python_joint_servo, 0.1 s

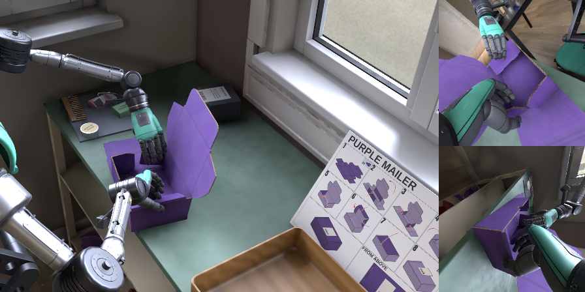R joints 39 48 -69 108 29 -33 -31, 475 -82 74, 64 -11 -76, 8 99 -8, 28, tips 16 28 124, 18 78 125, 4 64 123, -12 67 121, -27 69 109. L joints 68 28 -85 51 117 -60 -98, 553 125 57, 14 -4 -99, 21 98 -1, 39, tips 15 -19 124, 21 -74 126, 4 -74 126, -13 -75 121, -28 -77 110. Torso joints 291. Base. Camera -31 -1057 1141, 45 64 -62, 83 -55 5
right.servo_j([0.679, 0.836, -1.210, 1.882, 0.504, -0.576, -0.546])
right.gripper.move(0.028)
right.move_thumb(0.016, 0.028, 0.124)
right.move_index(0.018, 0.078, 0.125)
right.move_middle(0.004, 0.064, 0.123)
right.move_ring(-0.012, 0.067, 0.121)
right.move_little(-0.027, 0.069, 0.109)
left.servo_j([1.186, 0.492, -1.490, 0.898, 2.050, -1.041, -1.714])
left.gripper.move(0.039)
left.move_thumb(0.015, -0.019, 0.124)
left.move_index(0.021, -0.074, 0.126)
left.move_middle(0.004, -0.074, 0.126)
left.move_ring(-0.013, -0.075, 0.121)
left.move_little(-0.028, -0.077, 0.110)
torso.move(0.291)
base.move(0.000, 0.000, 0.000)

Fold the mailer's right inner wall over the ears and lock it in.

right.servo_j([0.682, 0.818, -1.219, 1.858, 0.498, -0.600, -0.550])
right.gripper.move(0.013)
right.move_thumb(0.017, 0.048, 0.118)
right.move_index(0.021, 0.066, 0.124)
right.move_middle(0.004, 0.063, 0.123)
right.move_ring(-0.012, 0.068, 0.121)
left.servo_j([1.186, 0.485, -1.488, 0.884, 2.052, -1.046, -1.720])
left.gripper.move(0.028)
left.move_thumb(0.015, -0.025, 0.124)
left.move_index(0.021, -0.068, 0.126)
left.move_middle(0.004, -0.068, 0.126)
left.move_ring(-0.013, -0.071, 0.121)
left.move_little(-0.028, -0.073, 0.110)
